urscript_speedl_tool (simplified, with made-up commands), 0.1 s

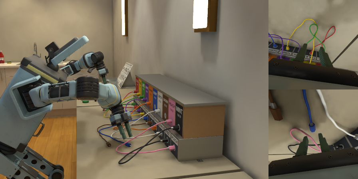R -39 499 1335, 35 87 -35, 71 0 70, 32. L -208 327 1916, 26 96 5, -21 0 98, 38. Base. Camera 557, 0 19 98, 100 1 0

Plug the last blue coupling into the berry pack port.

right: speedl(in_tool([0.045, 0.004, 0.031, 0.06, 0.00, 0.10]), a=5)
right: rq_move(182)
left: speedl(in_tool([0.000, 0.000, 0.000, 0.00, 0.00, 0.00]), a=5)
left: rq_move(166)
set_base([0.000, 0.000, 0.00])
